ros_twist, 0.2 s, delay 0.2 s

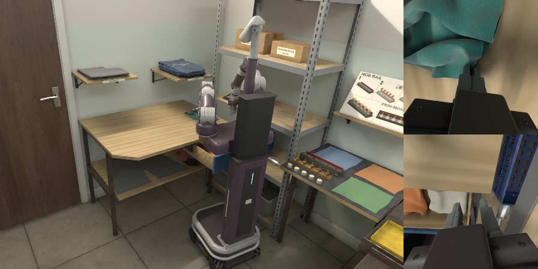R 410 -253 927, 0 0 -100, 43 -90 0, 34. L 585 -62 817, 23 -1 -97, -97 0 -23, 6. Base. Camera -1320 1018 1744, 78 -45 -43, -47 -88 6

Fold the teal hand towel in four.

right_twist: {linear: {x: 0.000, y: 0.000, z: 0.000}, angular: {x: 0.00, y: 0.00, z: 0.00}}
right_gripper: {position: 0.034}
left_twist: {linear: {x: 0.001, y: 0.000, z: -0.002}, angular: {x: 0.00, y: 0.00, z: 0.00}}
left_gripper: {position: 0.001}
cmd_vel: {linear: {x: 0.000, y: 0.000}, angular: {z: 0.00}}
